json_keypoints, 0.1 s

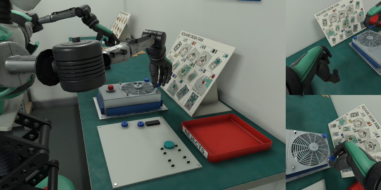R 598 -89 106, -1 -1 -100, 61 79 -1, 15, tips 16 33 124, 21 63 125, 4 63 125, -13 58 122, -27 59 109. L 466 245 169, -3 -30 -95, -100 10 0, 31, tips 16 -15 107, 16 -78 107, 6 -43 74, -10 -40 66, -22 -39 59. Base. Camera 288 -856 433, 29 86 -42, 95 -31 2
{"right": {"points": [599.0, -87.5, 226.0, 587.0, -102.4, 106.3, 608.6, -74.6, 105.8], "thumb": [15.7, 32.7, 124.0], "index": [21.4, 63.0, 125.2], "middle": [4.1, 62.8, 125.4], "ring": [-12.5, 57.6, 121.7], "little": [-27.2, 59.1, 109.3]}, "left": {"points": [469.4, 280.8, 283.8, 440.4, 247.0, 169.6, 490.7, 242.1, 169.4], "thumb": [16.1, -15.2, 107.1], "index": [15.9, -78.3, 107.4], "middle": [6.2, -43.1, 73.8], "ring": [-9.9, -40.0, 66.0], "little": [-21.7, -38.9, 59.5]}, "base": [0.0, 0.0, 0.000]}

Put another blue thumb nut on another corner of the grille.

{"right": {"points": [601.2, -85.5, 223.0, 594.1, -94.5, 103.1, 606.7, -78.4, 103.0], "thumb": [16.1, 43.4, 120.6], "index": [20.8, 57.3, 123.5], "middle": [4.1, 58.5, 123.9], "ring": [-12.6, 58.3, 121.7], "little": [-27.2, 59.9, 109.4]}, "left": {"points": [469.2, 280.8, 284.0, 440.3, 246.9, 169.7, 490.5, 242.0, 169.6], "thumb": [15.4, -15.1, 107.4], "index": [15.8, -78.2, 107.4], "middle": [6.2, -43.3, 73.6], "ring": [-9.9, -40.0, 66.1], "little": [-21.5, -38.9, 59.5]}, "base": [-0.1, -0.1, -0.001]}
